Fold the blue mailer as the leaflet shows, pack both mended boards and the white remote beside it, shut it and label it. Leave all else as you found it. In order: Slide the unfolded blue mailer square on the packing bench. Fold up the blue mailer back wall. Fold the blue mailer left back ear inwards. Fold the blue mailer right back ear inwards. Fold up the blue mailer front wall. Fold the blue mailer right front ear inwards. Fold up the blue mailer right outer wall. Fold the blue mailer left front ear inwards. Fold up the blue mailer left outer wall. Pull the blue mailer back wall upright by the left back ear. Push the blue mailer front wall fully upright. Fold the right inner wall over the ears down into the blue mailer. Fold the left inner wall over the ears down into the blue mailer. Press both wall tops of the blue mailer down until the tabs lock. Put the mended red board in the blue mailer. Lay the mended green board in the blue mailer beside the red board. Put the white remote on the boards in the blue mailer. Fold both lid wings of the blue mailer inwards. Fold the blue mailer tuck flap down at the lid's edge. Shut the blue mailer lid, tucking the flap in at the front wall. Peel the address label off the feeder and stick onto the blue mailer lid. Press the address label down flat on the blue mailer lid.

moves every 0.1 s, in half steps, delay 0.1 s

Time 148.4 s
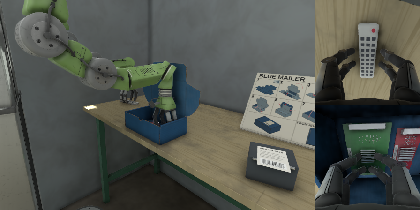C516 R509584450500600500433501574027t519479647i518523647m482511644r482488644e452516398 L450584574500600500561500580059t518538647i518463647m482462647r482537646e409513509

Rt500512496i500483494m500495498r500505498
R499500497t500511496i500484495m500497499r500503499
Rt500510497i500485496m500499500r500501500
Rt500509497i500487496m500501500r500499500 Lt500499500i500501500m500501500r500499500
Rt500504499i500494499 Lt500493500i500507500m500507500r500494500
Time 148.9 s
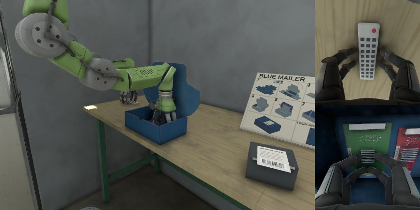C516 R509585450501600500433501574027t519480647i518523647m482507643r482492643e452517398 L450586574500600500561500580059t518538647i518463647m482462647r482537646e409514509

Rt500499500i500499500m500500499r500500499 Lt500488500i500512500m500512500r500488500
Rt500499500i500501500m500501500r500499500 Lt500488500i500512500m500512500r500488500
Rt500498500i500502500m500502500r500498500 Lt500498499i500503499m500503499r500497500
Rt500498500i500502500m500503501r500497501 Lt500493498i500510497m500510497r500491498
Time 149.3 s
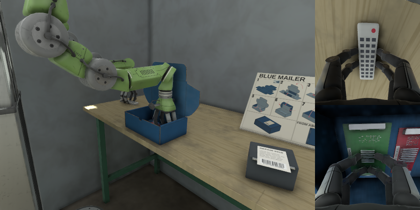C516 R509585450500600500433501574030t519478647i518524647m482508642r482491642e452516398 L450586574500600500561500580041t518528647i518471647m482471647r482528647e409514509

Rt500496500i500504500m500504501r500496501 Lt500485495i500522493m500521493r500480494
Rt500491500i500511500m500516503r500485503 Lt500479493i500529489m500529490r500471489
Rt500489499i500513500m500518503r500483503
Rt500490499i500513500m500516503r500484503
Rt500498499i500510499m500510501 Lr500473490
